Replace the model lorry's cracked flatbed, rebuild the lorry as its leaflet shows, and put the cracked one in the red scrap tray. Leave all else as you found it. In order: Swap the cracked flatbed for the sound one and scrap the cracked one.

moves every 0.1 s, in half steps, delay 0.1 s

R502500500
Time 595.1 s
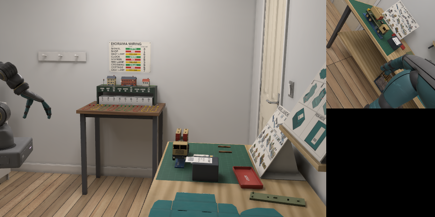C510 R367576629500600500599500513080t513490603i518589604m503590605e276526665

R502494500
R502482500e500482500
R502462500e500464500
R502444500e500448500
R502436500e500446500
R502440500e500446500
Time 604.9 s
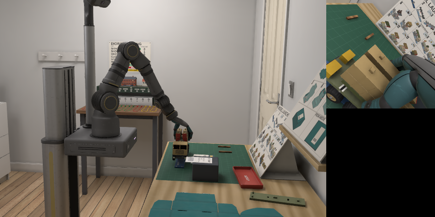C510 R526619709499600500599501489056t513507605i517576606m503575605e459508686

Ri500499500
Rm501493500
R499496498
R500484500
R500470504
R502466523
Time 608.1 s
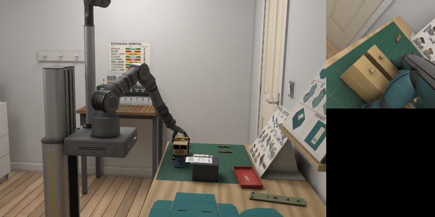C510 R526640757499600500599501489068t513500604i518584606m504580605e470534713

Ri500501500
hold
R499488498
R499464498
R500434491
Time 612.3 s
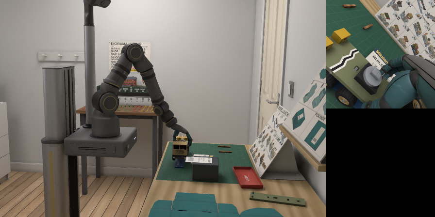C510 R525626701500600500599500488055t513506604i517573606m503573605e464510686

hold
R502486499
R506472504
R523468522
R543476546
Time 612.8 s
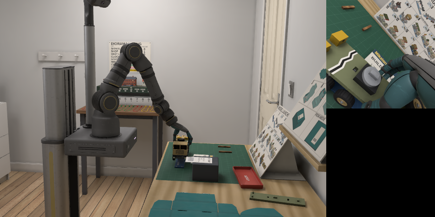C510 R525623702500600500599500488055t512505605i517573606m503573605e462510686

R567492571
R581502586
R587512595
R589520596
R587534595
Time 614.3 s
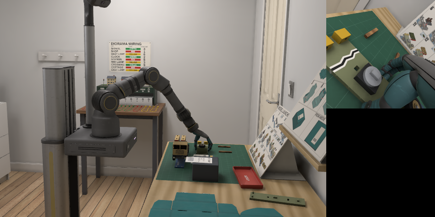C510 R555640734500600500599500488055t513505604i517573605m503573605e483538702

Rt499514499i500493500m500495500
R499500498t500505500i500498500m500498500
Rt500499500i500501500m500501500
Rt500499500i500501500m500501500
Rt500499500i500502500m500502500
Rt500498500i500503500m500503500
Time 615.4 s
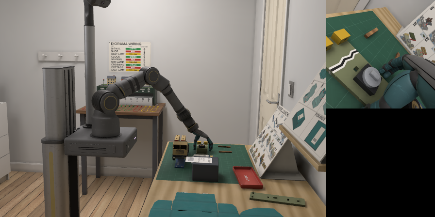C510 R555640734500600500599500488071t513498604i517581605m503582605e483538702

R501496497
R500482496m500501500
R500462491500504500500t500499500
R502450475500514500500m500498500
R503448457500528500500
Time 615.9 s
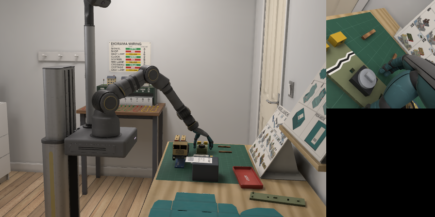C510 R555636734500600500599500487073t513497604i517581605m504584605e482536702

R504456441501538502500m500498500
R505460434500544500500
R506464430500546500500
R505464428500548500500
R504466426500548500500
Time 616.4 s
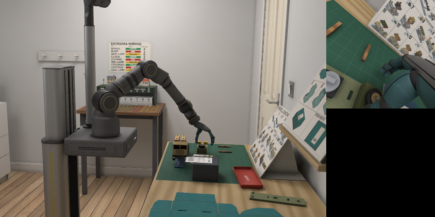C510 R556627721500600501591500459072t512497604i517581605m504582605e480530698

R505466428500548500500
R505468428498546501500e505490476
R507466427498546501500
R507466427498546501500
R505466428500546500500
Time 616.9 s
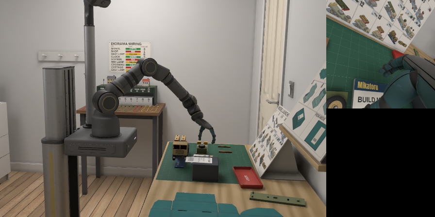C510 R558620706500600500571500430072t512497604i517581605m504582605e480527693

R506468430500546500500
R505468428500548500500
R507468427500548500500
R505466428500548500500
R505466428500546500500
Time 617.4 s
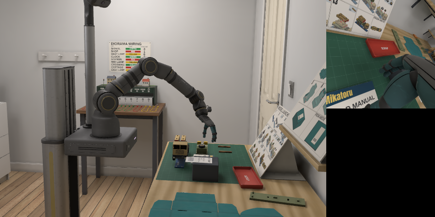C510 R559613690501600500542500409072t512497604i517581605m504582605e482526689

R506468430498544501500
R505472438501538502500
R503478453501530502500
R502486471500520500500
R500494485
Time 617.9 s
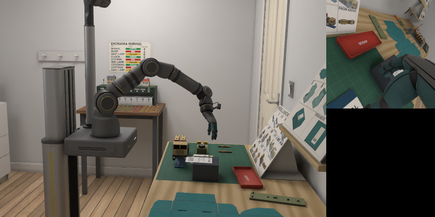C510 R560607678500600501514501401072t512497604i517581605m504582605e484527685

hold
R499500498
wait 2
B503496500
B508489500
B514480500
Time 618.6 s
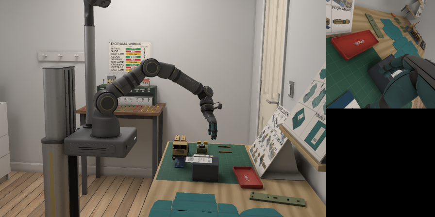C510 R560607676501600500512500401072t512497604i517581605m504582605e484527684

B520472500
B526464500
B531457500
B536451500
B539446500
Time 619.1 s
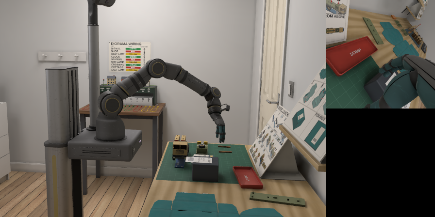C510 R568607661501600500512500401072t512497604i517581605m504582605e493527669

B542442500
B543439500
B544438500
B543439500
B542441500
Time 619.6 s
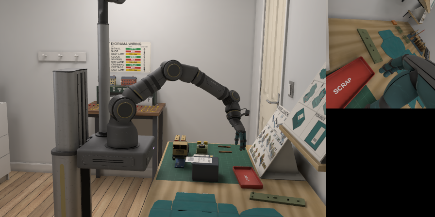C510 R585607630501600500512500401072t512497604i517581605m504582605e510527638

B540444500
B537448500
B533454500
B528461500
B523469500
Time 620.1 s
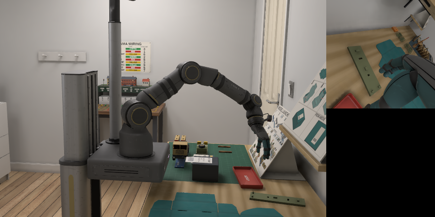C510 R601607600500600500512500401072t512497604i517581605m504582605e526527609

B516477500
B510486500
hold
hold
hold
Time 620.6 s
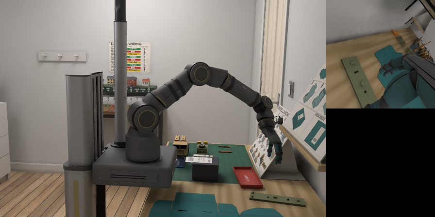C510 R608607589500600500512500401072t512497604i517581605m504582605e532527598

hold
hold
R500516485500508500500
R500534471500518500500
R502560451500532500500
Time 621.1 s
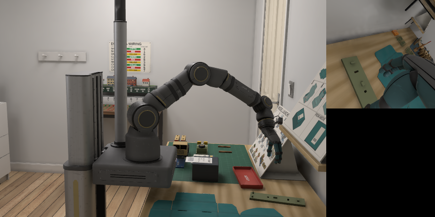C510 R607607590501600500511500401072t512497604i517581605m504582605e532528598

R503574439500540500500
R502582431501544502500
R502582431500544500500
R500572441500538500500
R502556455500530500500
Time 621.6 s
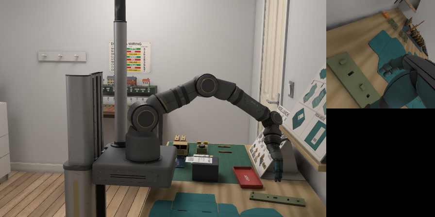C510 R608622577500600500483500401072t512497604i517581605m504582605e540540595

R501532473
hold
hold
hold
hold
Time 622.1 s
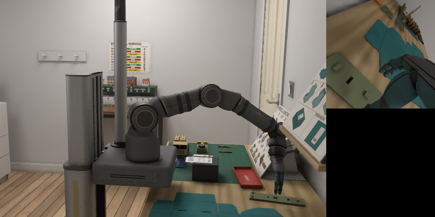C510 R608630572500600500470500405072t512497604i517581605m504582605e544548593

hold
hold
R498498501
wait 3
R499524498
R499546498
R499560498
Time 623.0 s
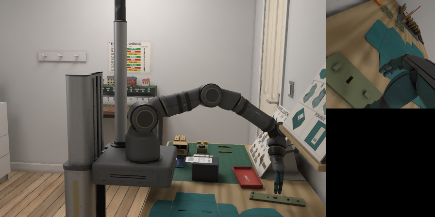C510 R608630572500600500470500405072t512497604i517581605m504582605e544548593

R501550497t500504500i500497500m500497500
R499532498t500509500i500492500m500492500
R499516498t500513500i500488500m500488500
Rt500513500i500488500m500488500
Rt500500501i500501500m500488500
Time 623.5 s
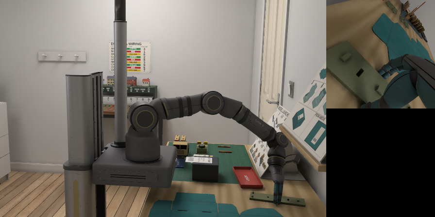C510 R608640572499600500470500405058t513504604i517574605m504575605e545554593

Rt500504500i500498500m499500500
Rt501511500i500495500m499500500
Rt501518499i500491500m500499499
Rm500497500
Rm500496500
Ri500490500
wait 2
R497484499500502500500
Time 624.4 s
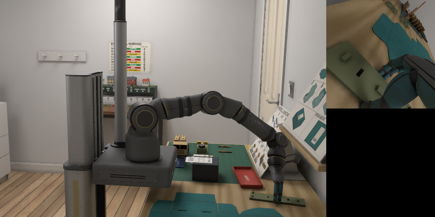C510 R608640572500600500470500405055t513505605i518573606m504573605e545554593

R491466500500504500500
R469446503502514499500
R439438510502524499500
R408436515500536500500
R391440516500542500500
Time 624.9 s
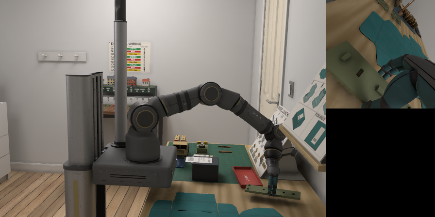C510 R602632573500600500462500408055t513505605i518573606m504574605e543546594

R384444511499546503500e452410495
R384446502501548502500
R387446492501548502500
R388446485501548502500
R388446476499548503500
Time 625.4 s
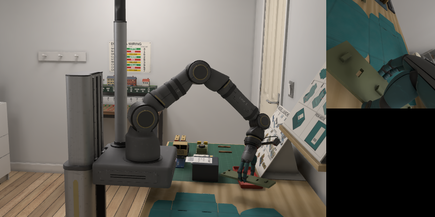C510 R577620574501600500433501426055t513505605i518573606m504574605e532526593

R390448466499550503500
R393448456501550502500
R396448450501548502500
R398446443501548502500
R403448441501546502500
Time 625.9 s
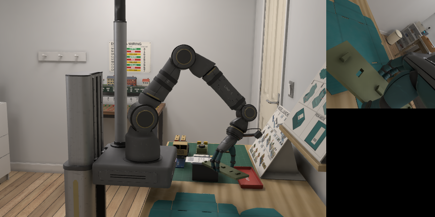C510 R554608566501600500411501454055t513505605i518573606m504574605e518512588

R416456446501540502500
R436466454501530502500
R461480472499518503500
hold
hold
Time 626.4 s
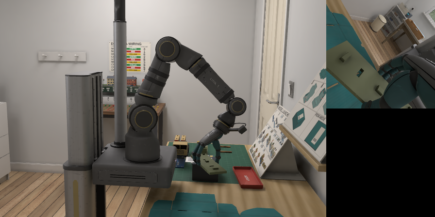C510 R539601557501600500403501477055t513505605i518573606m504574605e505505582

hold
R500498500501500502500
hold
B500501500
R501500497 B498505500
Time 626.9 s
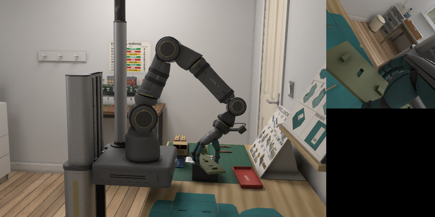C510 R539601557500600500403500477055t513505605i518573606m504574605e505505582

B495512500
B492520500
B489527500
B487533500
B484538500
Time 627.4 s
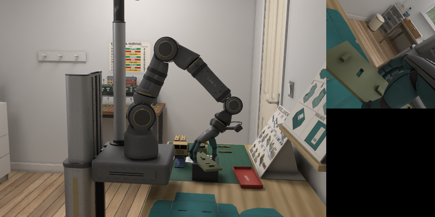C510 R537601565500600500403500477055t513505605i518573606m504574605e503505589

B482544500
B480550500
B478556500
B476560500
B474563500
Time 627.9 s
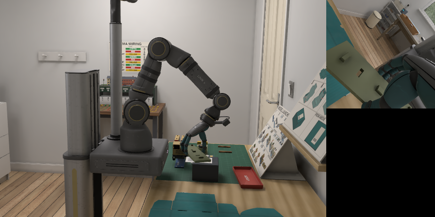C510 R530601590500600500403500477055t513505605i518573606m504574605e497505613

B473567500
B472570500
B471572500
B470573500
B470574500
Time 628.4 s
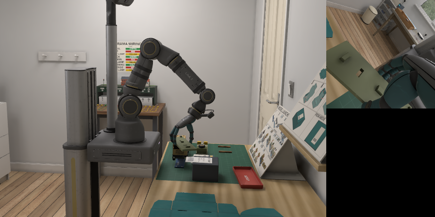C510 R520601625500600500403500477055t513505605i518573606m504574605e488505647

B470574500
Rt500515499i499490499m501495499 B471574500
B471573500
B471571500
B472568500
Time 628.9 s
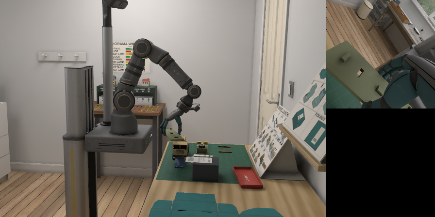C510 R510601663500600500403500477055t512505604i517573605m504573605e478505685

B474565500
B476561501
B477557501
B479552500
B481547500
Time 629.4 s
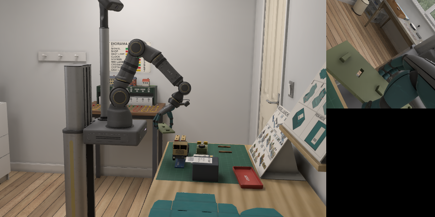C510 R501601696500600500403500477055t512505604i517573605m504573605e469505718

B483542500
B485536500
B488529500
B491522500
B494516500
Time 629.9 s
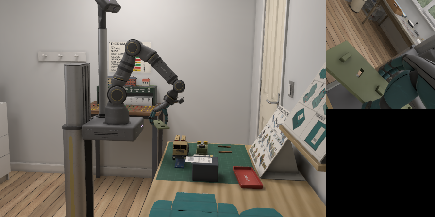C510 R496601715500600500403500477055t512505604i517573605m504573605e463505739

B497509500
hold
hold
hold
hold
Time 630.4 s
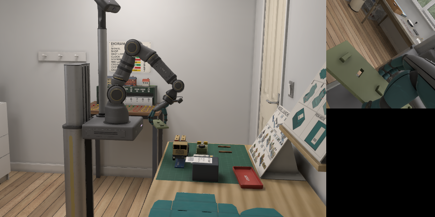C510 R495601718500600500403500477055t512505604i517573605m504573605e462505743

hold
R520504491500508500500
R544510480500516500500
R573518467500526500500
R593522458500532500500
